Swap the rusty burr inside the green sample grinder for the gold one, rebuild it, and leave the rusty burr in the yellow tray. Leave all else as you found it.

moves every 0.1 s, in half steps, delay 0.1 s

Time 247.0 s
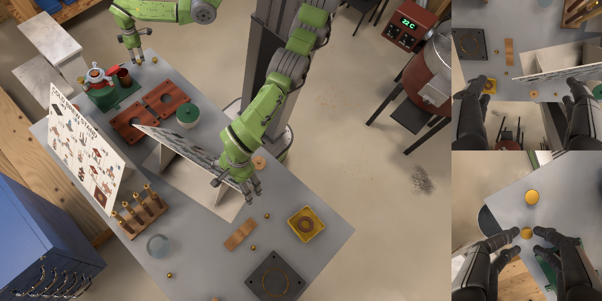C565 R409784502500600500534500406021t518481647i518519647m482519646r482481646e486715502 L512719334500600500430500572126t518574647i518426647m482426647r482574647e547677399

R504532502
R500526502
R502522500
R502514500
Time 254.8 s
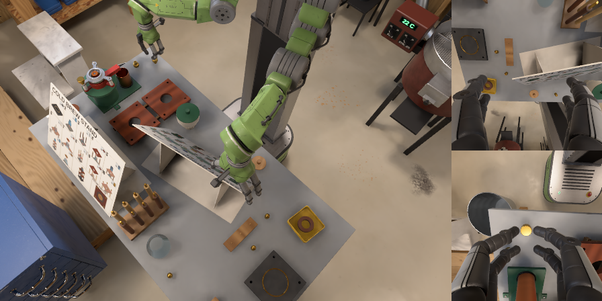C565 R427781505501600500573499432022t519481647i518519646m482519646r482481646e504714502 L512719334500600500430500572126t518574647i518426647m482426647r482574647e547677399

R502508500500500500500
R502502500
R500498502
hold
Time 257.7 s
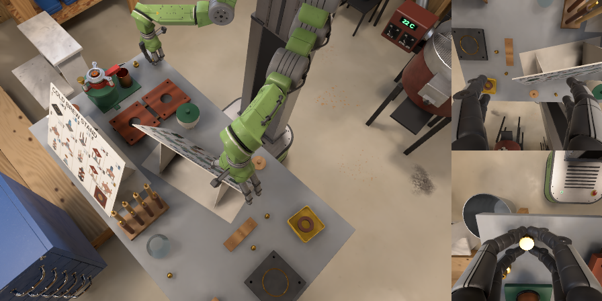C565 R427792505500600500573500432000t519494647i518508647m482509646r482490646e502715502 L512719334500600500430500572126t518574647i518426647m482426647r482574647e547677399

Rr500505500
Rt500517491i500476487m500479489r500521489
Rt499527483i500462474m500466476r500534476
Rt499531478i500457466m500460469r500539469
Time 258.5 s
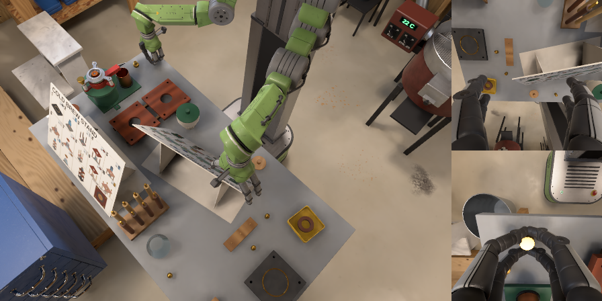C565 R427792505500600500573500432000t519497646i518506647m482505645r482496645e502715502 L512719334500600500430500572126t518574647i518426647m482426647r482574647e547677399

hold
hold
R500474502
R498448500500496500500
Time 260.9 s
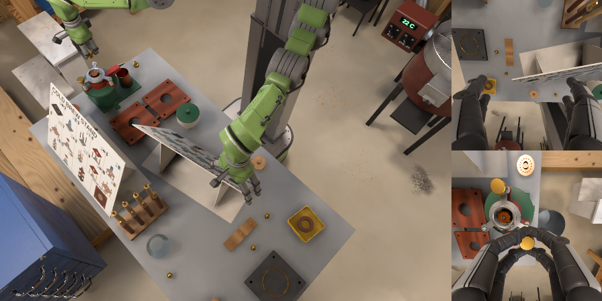C565 R375745470501600500426500567000t519497646i518506647m482504645r482496645e450688490 L512719334500600500430500572126t518574647i518426647m482426647r482574647e547677400

hold
R504502502
hold
hold
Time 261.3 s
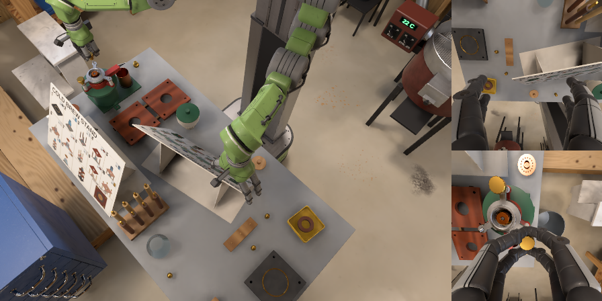C565 R375746470500600500426500567000t519497646i518506647m482504645r482496645e450688490 L512719334500600500430500572126t518574647i518426647m482426647r482574647e547677400

hold
hold
hold
R504512500
R504526500
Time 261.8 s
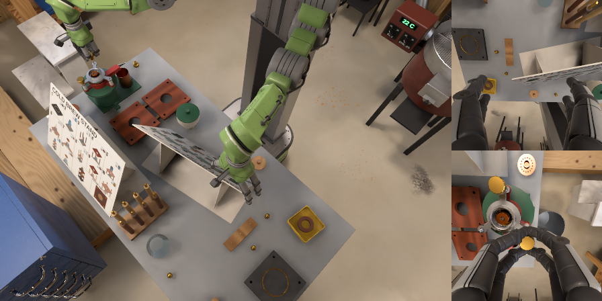C565 R375747470500600500426500567000t519497646i518506647m482504645r482496645e450689490 L512719334500600500430500572126t518574647i518426647m482426647r482574647e547677400

R504528500
R502522500
hold
hold
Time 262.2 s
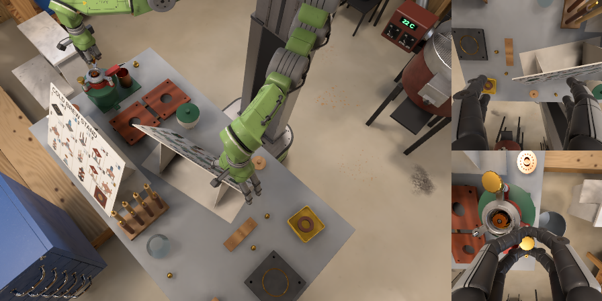C565 R375752470500600500426500567000t519498645i518506647m482504645r482496645e450691490 L512719334500600500430500572126t518574647i518426647m482426647r482574647e547677399

R504500500
hold
R504500500500508500500
R504500500500548500500
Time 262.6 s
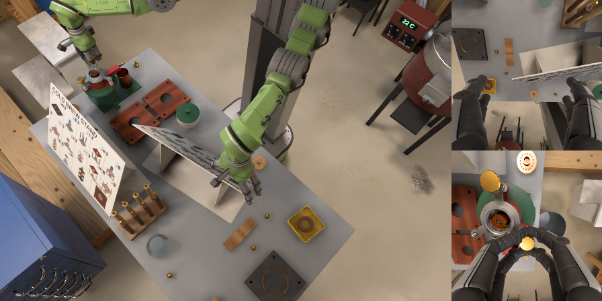C565 R375752470500600500427500568000t519498645i518506647m482504645r482496645e450691490 L512719334500600500430500572126t518574647i518426647m482426647r482574647e547677400

R504500500500592500500
R504500502500616500500
R504500502500620500500
R504500500500622500500
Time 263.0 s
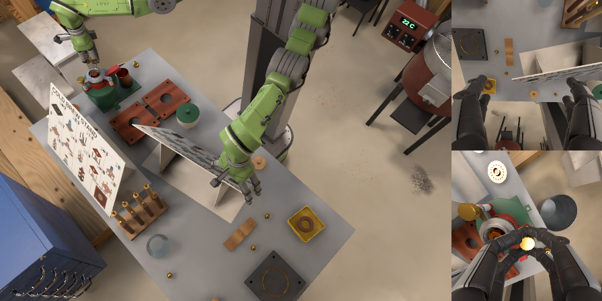C565 R375752470500600500495500600000t519498645i518506647m482504645r482496645e450693490 L512719334500600500430500572126t518574647i518426647m482426647r482574647e547677400

R504500500500622500500
R504500500500620500500
R504500502500620500500
R504500500498620500500
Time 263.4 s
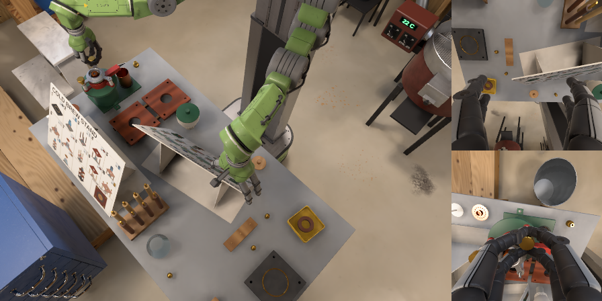C565 R375752470500600500575500566000t519497646i518506647m482504645r482496645e450696490 L512719334500600500430500572126t518574647i518426647m482426647r482574647e547677400

R504500500498620500500
R504500500500620500500
R504500500500620498500
R504500500500620498500
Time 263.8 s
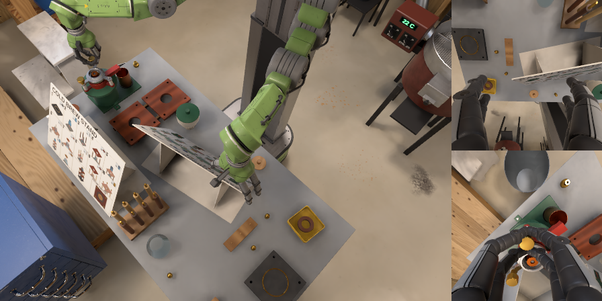C565 R375752470500600500600500495000t519497646i518506647m482504645r482496645e450697490 L512719334500600500430500572126t518574647i518426647m482426647r482574647e547677400

R504500500500620500500
R504500500500620500500
R504500500500620500500
R504500500500620500500
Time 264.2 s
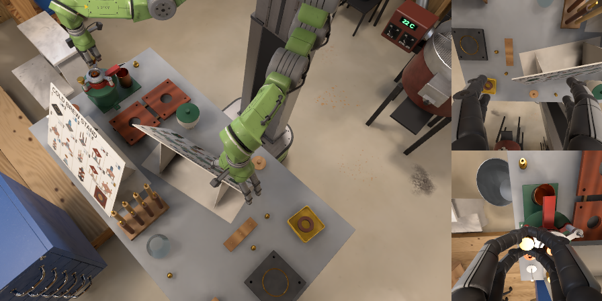C565 R375753470500600500550500413000t519497645i518506647m482504645r482496645e449700490 L512719334500600500430500572126t518574647i518426647m482426647r482574647e547677400

R504500500500620500500
R504500500500620500500
R504500500500618500500
R504500500498620500500
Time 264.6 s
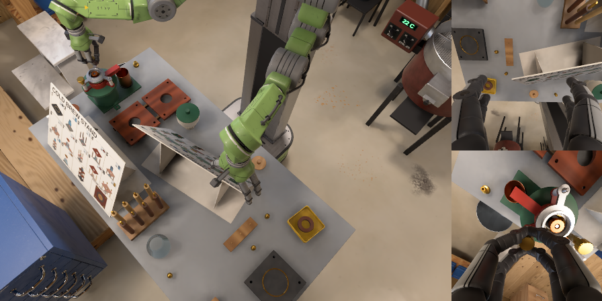C565 R375753470500600500465500406000t519498645i518506647m482504645r482496645e449701490 L512719334500600500430500572126t518574647i518426647m482426647r482574647e547677400

R504500500498620500500
R504500500500620500500
R504500500500620500500
R504500500500620500500
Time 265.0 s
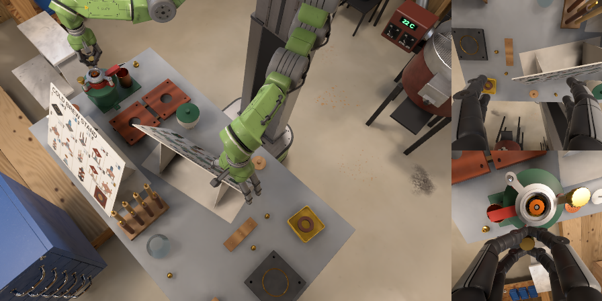C565 R375753470500600500405500468000t519498645i518506647m482505645r482496645e449702490 L512719334500600500430500572126t518574647i518426647m482426647r482574647e547677400

R504502500500610500500t500535472i500450453r500545458
R502500500500564500500t500526481i500459467m500463471r500536471
R504500500500508500500t500505495i500484490m500487492r500512492
R504500500500448500500t499490501i500506499m500508501r500492501
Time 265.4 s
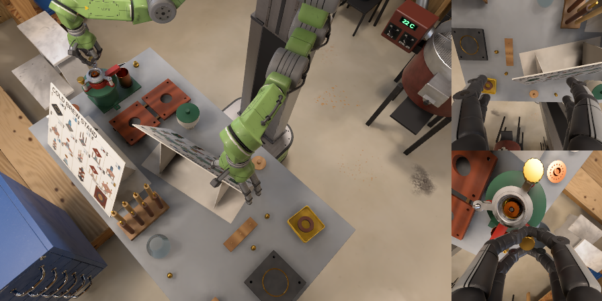C565 R375753470500600500401500515000t519497645i518506647m482505645r482495645e449703490 L512719334500600500430500572126t518574647i518426647m482426647r482574647e547677400

R504500500500404500500t499488501i500509499m500510501r500490501
R502500500500384500500i500509501r500491502
R502498500500382500500t500495501i500507501m500508502
R502498500500382500500i500503501
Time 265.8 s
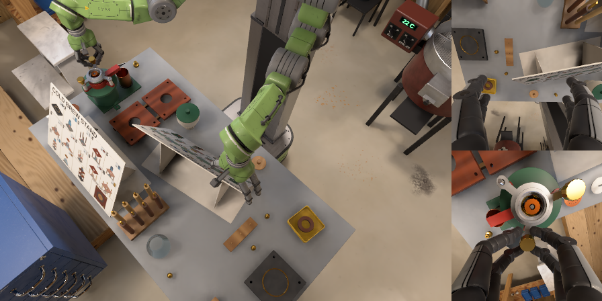C565 R376753470500600500413500451012t518486646i518514646m482513646r482487646e449702490 L512719334500600500430500572126t518574647i518426647m482426647r482574647e547677400

R502498500500380500500i500501500m500501500
R502498500500380500500
R502498500500382500500
R502498500500382500500
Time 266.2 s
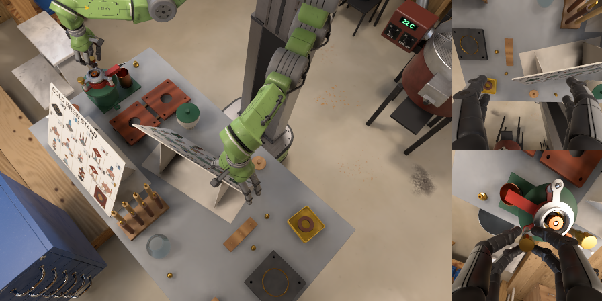C565 R376753470500600500483500401014t518485647i518515646m482515646r482485647e450701490 L512719334500600500430500572126t518574647i518426647m482426647r482574647e547677400

R502496500500382500500
R502498502500382500500
R502498502500382500500
R502498502500382500500
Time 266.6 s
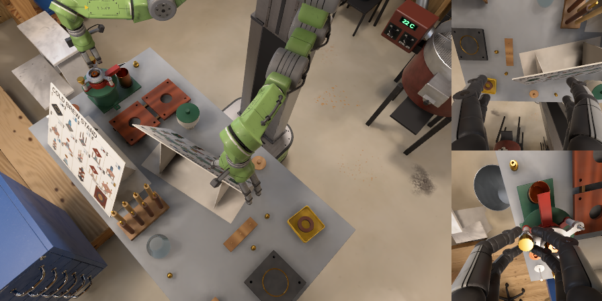C565 R376753470500600500573500431014t518485647i518515646m482515646r482485647e450699490 L512719334500600500430500572126t518574647i518426647m482426647r482574647e547677399

R502498500500382500500
R502498500500382500500
R502498500500382500500
R502498500498382500500
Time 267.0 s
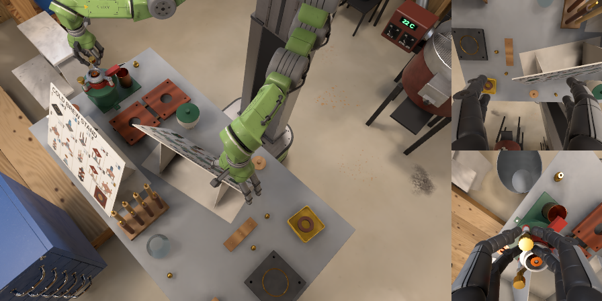C565 R375753470501600500599499512014t518485647i518515646m482515646r482485647e450697490 L512719334500600500430500572126t518574647i518426647m482426647r482574647e547677400

R502498502498382500500
R502498502500382502500
R504498500500382502500
R504498500500380500500
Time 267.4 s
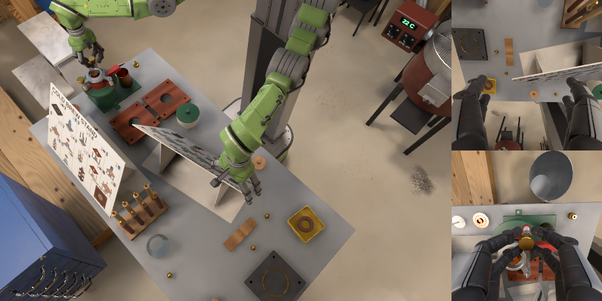C565 R375753470500600500555500584014t518485647i518515646m482515646r482485647e450696490 L512719334500600500430500572126t518574647i518426647m482426647r482574647e547677400

R502498500500380500500t500503500i500498500m500498500r500503500e498482498
R502498500500382500500t500505500i500495500m500496500r500505500
R502498502500382500500t500505500m500496500r500505500
R502500502500382500500t500505500i500495500m500496500r500506500
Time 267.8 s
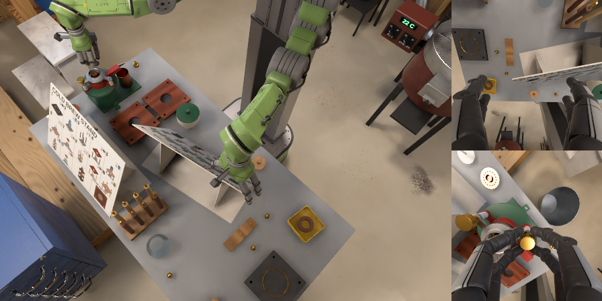C565 R376753470500600500481500598008t518488647i518513647m482513646r482488647e450693490 L512719334500600500430500572126t518574647i518426647m482426647r482574647e547677400

R502498502498390500500t500505500i500495500m500496500r500506500
R502498500500430500500t500505500i500495500m500496500r500506500
R502498500t500504500i500495500m500495500
Ri500499500m500495500
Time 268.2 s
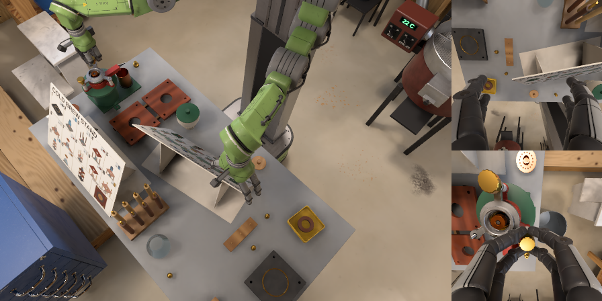C565 R375753470500600501426500567000t519494647i518509647m482509647r482494647e450691490 L512719334500600500430500572126t518574647i518426647m482426647r482574647e547677400

Rt500508496i500488494m500489495r500513494
R502498502498508500500t500524486i500467479m500468480r500533478
R502498502498548500500t500530480i500458469m500461470r500541468
R502496500500594500500t500528481i500460471r500539470
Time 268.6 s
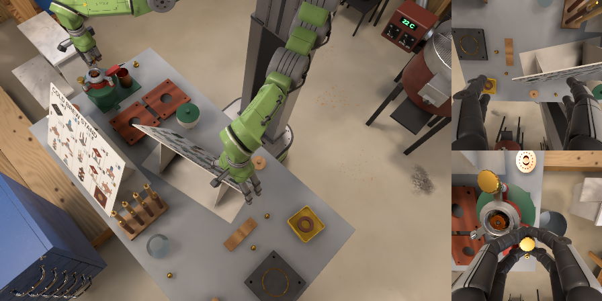C565 R375753470501600500436501577000t519497646i518506646m482506646r482497646e450691490 L512719334500600500430500572126t518574647i518426647m482426647r482574647e547677400

R504496500502616500500t499529480i500459469m500460470r500540468
R504496500500620502500t499532476i500456463m500457464r500543462
R504496502500620502500t499535472i500453457m500454458r500546456
R504496502500618500500t500536471i500451454m500453456r500548453
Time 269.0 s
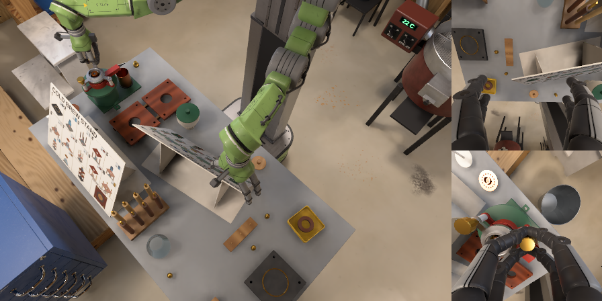C565 R375753470500600500507500600000t519497646i518506646m482506646r482497646e450693490 L512719334500600500430500572126t518574647i518426647m482426647r482574647e547677400

R504496500500620500500m500453456
R504496500500620500500
R504494500500620500500
R504494500500620500500
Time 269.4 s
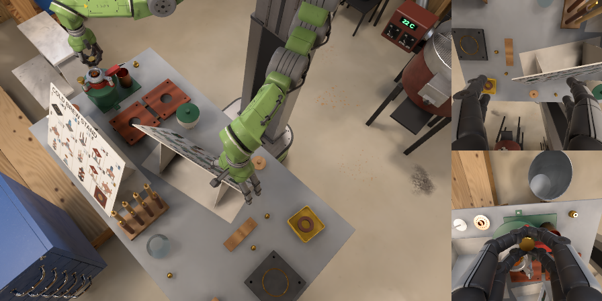C565 R375753470500600500588500548000t519497646i518506646m482506645r482497646e450696490 L512719334500600500430500572126t518574647i518426647m482426647r482574647e547677400

R504496500500620500500
R504496500500618500500
R504496500500620500500
R504496500500620500500
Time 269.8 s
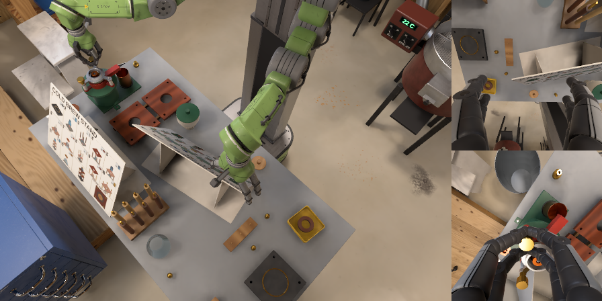C565 R375753470500600500596500474000t519497646i518506646m482506645r482497646e450698490 L512719334500600500430500572126t518574647i518426647m482426647r482574647e547677400

R504496500500620500500
R504496500500620500500
R504494500500620500500
R504494500500618500500
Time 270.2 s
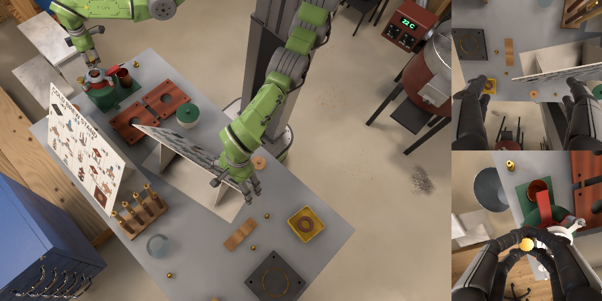C565 R375753470500600500530500405000t519497646i518506646m482506645r482497646e450699490 L512719334500600500430500572126t518574647i518426647m482426647r482574647e547677400

R504494500500620500500t499535471
R504494500500620500500
R504496500500620500500
R504494500500620502500
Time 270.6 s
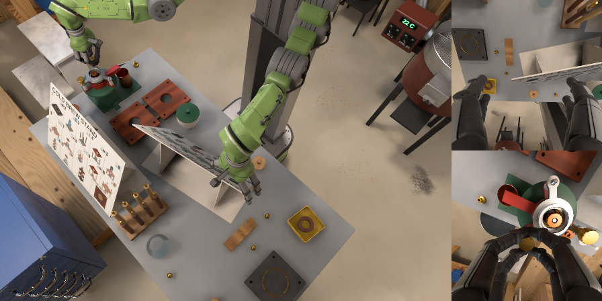C565 R375753470500600500445501417000t519498645i518506646m482506645r482497646e449700490 L512719334500600500430500572126t518574647i518426647m482426647r482574647e547677400

R504494500500618502500
R504494500500618500500t499535472
R504494500498620500500
R504494500500612502500i500452455m500453457r500547454
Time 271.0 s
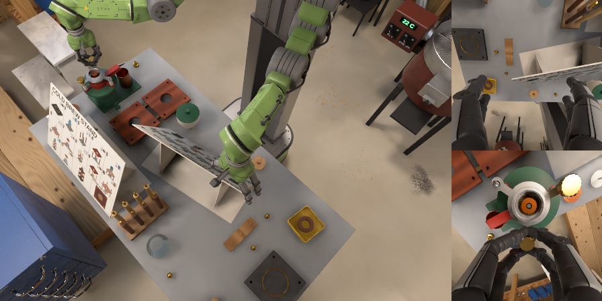C565 R375753470500600500401500490000t519498645i518506646m482506645r482497646e449701490 L512719334500600500430500572126t518574647i518426647m482426647r482574647e547677400

R504496500500566502500t499525482i500461470m500462471r500537469
R504496500500508500500t499505495i500485491m500486492r500512491
R504496500500448500500t499490501i500506500m500506500r500491500
R504496500500404500500t500488502i500509501m500509501r500489501
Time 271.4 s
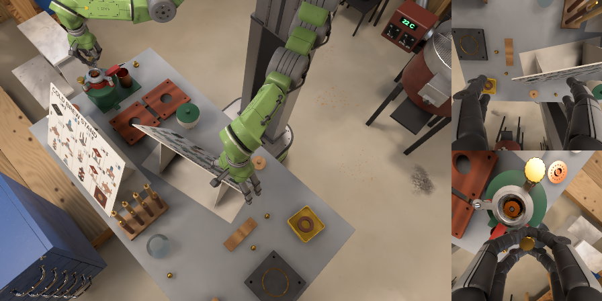C565 R375753470500600500400500502000t519495645i518507645m482506645r482495645e449702490 L512719334500600500430500572126t518574647i518426647m482426647r482574647e547677400

R504496500500384500500
R504498500500382500500t500495501i500506501m500507502r500493501
R502498500500382500500m500503501
R502498500500382500500i500501500m500501500r500499500
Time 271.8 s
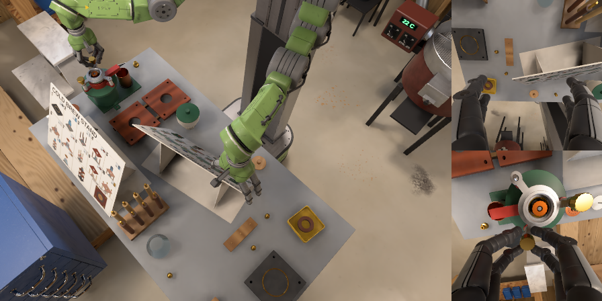C565 R376753470500600500426500433013t519485647i518515647m482515647r482486647e450701490 L512719334500600500430500572126t518574647i518426647m482426647r482574647e547677400

R502498500500380500500
R502498500500380500500
R502498502500382500500
R502500502500382500500
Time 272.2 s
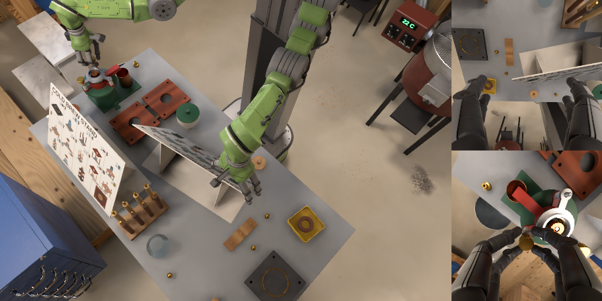C565 R376753470500600500515500401014t518485647i518515647m482515647r482485647e450700490 L512719334500600500430500572126t518574647i518426647m482426647r482574647e547677400

R502498502500382500500
R502498500500382500500
R502498500500382500500
R502498500500382500500
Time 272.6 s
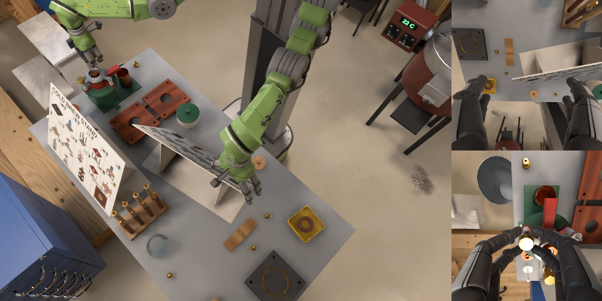C565 R375753470501600500586500448014t518485647i518515647m482515647r482485647e450698490 L512719334500600500430500572126t518574647i518426647m482426647r482574647e547677400

R502498500500382502500
R504498500500382502500
R504498502500382500500
R502498502500382500500
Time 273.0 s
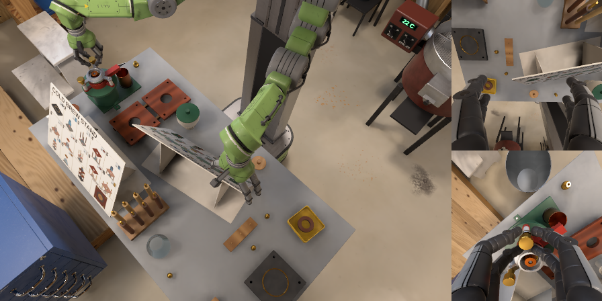C565 R376753470500600500594500533014t518485647i518515647m482515646r482485647e450696490 L512719334500600500430500572126t518574647i518426647m482426647r482574647e547677400

R502498500500382500500
R502498500500380500500
R502498500500382500500
R502498502500382500500t500503500i500497500m500497500r500503500
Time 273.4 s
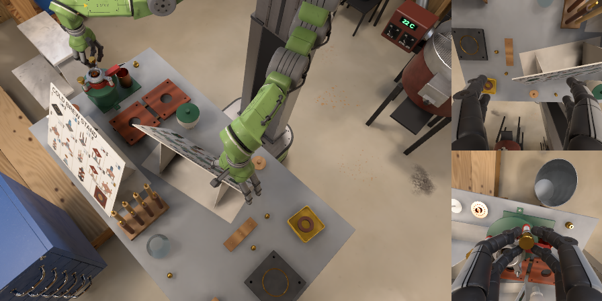C565 R375753470500600500535500594014t518485647i518515647m482515646r482485647e450694490 L512719334500600500430500572126t518574647i518426647m482426647r482574647e547677400

R502498502500382500500t500505500i500495500m500495500r500505500
R502498500500382500500t500505500i500495500r500505500
R502498500498382500500t500505500i500495500m500495500r500505500
R502498500498390500500t500505500i500495500m500495500r500505500
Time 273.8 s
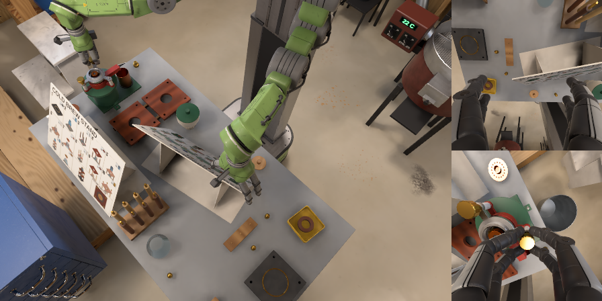C565 R375753470500600500450500587004t518491647i518511647m482510647r482490647e450692490 L512719334500600500430500572126t518574647i518426647m482426647r482574647e547677400

R504498502500430500500t500505500i500494500m500495500r500505500
R504498500500474500500t500502500i500498500m500497500r500503500
Rt500514492i500478488m500479489r500521489
Rt500527483i500462473m500463474r500537474
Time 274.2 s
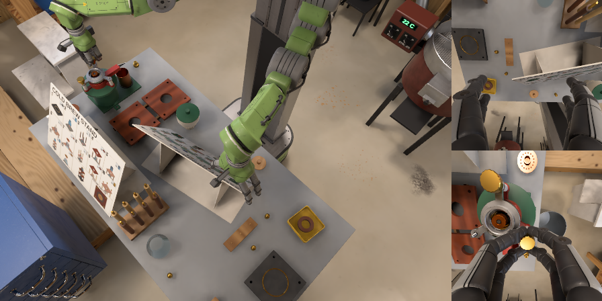C565 R376753470500600500426500567000t519495646i518508647m482507647r482494647e450691490 L512719334500600500430500572126t518574647i518426647m482426647r482574647e547677400

R502498502500508502500t500528481i500459469m500460470r500539470
R502498502500550502500t500530479i500457465m500458466r500541466
R502498500500594500500t499526483i500461471m500462472r500537472
R502498500500614500500t499527481i500459468m500460469r500539469
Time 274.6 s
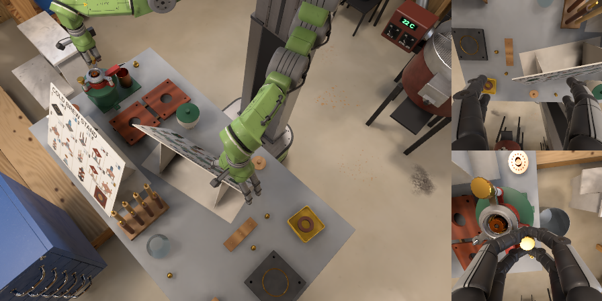C565 R375753470500600500454500589000t519497645i518506646m482505646r482496645e450692490 L512719334500600500430500572126t518574647i518426647m482426647r482574647e547677400

R504498502500618500500t499530478i500455463m500457464r500542464
R504498502500620500500t500533474i500452457m500454458r500545458
R504498502500620500500t500535472i500451454m500452455r500547455
R504498500500620500500
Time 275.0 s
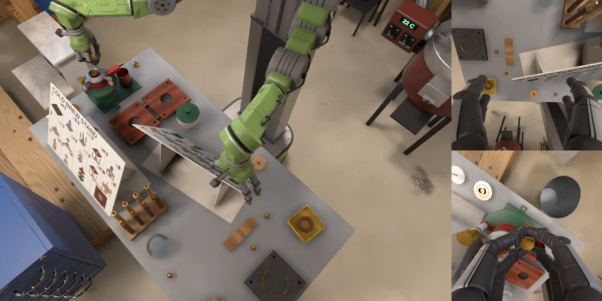C565 R375753470500600500528500596000t519497645i518506646m482505646r482496645e450694490 L512719334500600500430500572126t518574647i518426647m482426647r482574647e547677400

R504498500500620500500m500453455
R504498500500620500500
R504498500500620500500t499534473
R504498500500620500500
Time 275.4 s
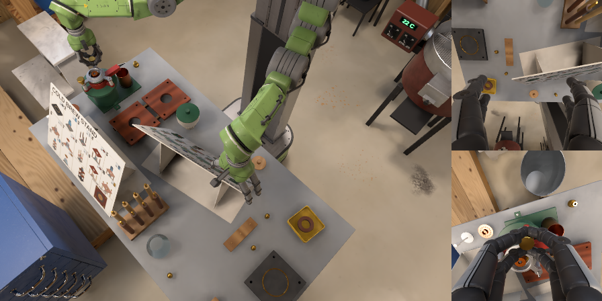C565 R375753470500600500592500538000t519498645i518506646m482505646r482496645e450696490 L512719334500600500430500572126t518574647i518426647m482426647r482574647e547677400

R504498500500620500500
R502498500500620500500
R502498500500618500500
R504498502500620500500
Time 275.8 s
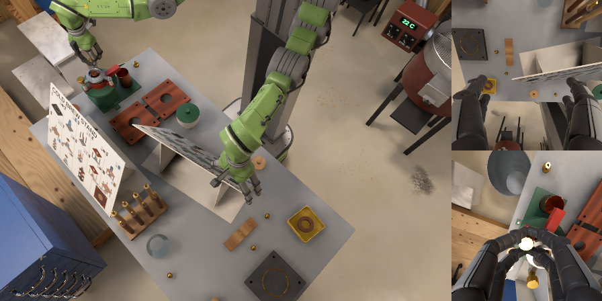C565 R375753470500600500588500453000t519497645i518506646m482505646r482496645e450698490 L512719334500600500430500572126t518574647i518426647m482426647r482574647e547677400

R502498502500620500500
R502498502500620500500
R504498502500620500500
R504498502500620500500
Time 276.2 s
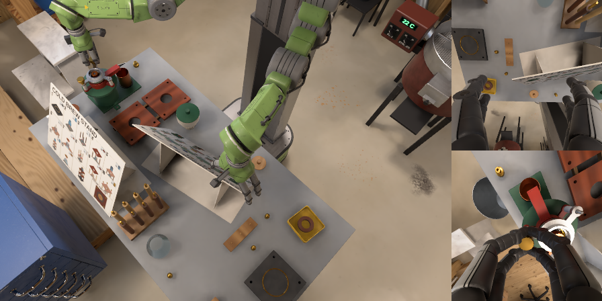C565 R375753470500600500519500402000t519498645i518506646m482505646r482496645e450700490 L512719334500600500430500572126t518574647i518426647m482426647r482574647e547677400

R504498500500620500500
R504498500500618500500
R504498500500618500500
R506498501498620500500
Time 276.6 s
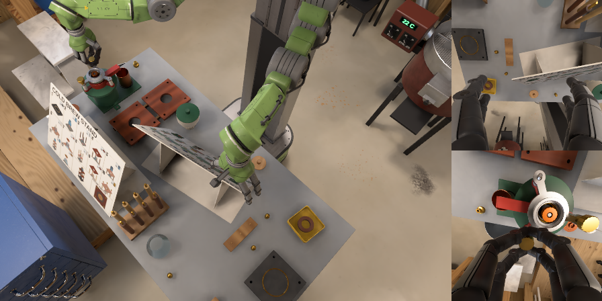C565 R375753470500600500428500430000t519498645i518506646m482505646r482496645e449701490 L512719334500600500430500572126t518574647i518426647m482426647r482574647e547677400

R506498501498620500500
R504498500500620500500
R504498500500610500500i500452455m500453456r500546456
R504498500500564500500t499525483i500461470m500462471r500537471
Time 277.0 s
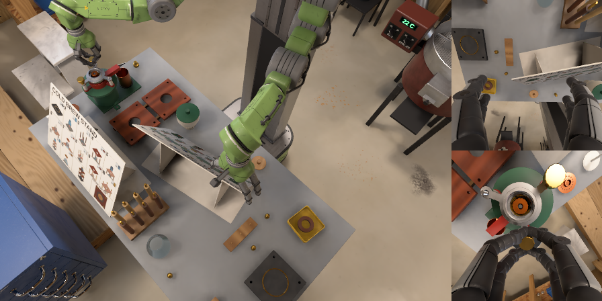C565 R375753470500600500400500500000t519498645i518506646m482505646r482496645e449701490 L512719334500600500430500572126t518574647i518426647m482426647r482574647e547677400

R504498500500508500500t499505496i500485491m500487492r500512492
R504498500500448500500t499489501i500506500m500507500r500491501
R504498500500404500500t500488502i500509501m500510501r500489501
R504498500500384500500m500509501
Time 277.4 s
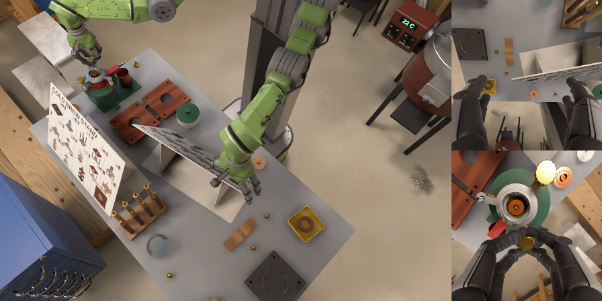C565 R375753470500600500402500482003t518490645i518509646m482509645r482491645e449701490 L512719334500600500430500572126t518574647i518426647m482426647r482574647e547677400

R504498500500382500500m500507501
R502498500500382500500m500503500
R502498500500382500500i500501500m500501500
R502498500500382500500
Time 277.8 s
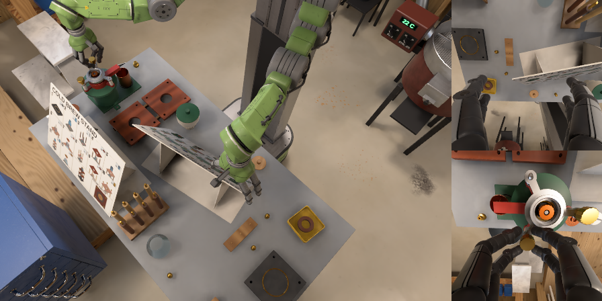C565 R376753470500600500451500413014t519485647i518515647m482515646r482485646e450701490 L512719334500600500430500572126t518574647i518426647m482426647r482574647e547677400

R502498500500380500500
R502498502500380500500
R502498502500382500500
R502498500500382500500
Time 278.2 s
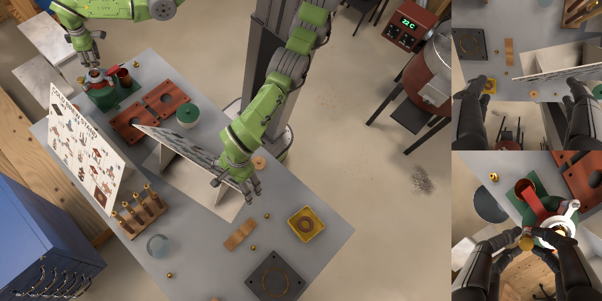C565 R376753470500600500537500407014t519485647i518515647m482515646r482485646e450699490 L512719334500600500430500572126t518574647i518426647m482426647r482574647e547677400

R502498500500382500500
R502500500500382500500
R502498502500382500500
R502498500500382500500
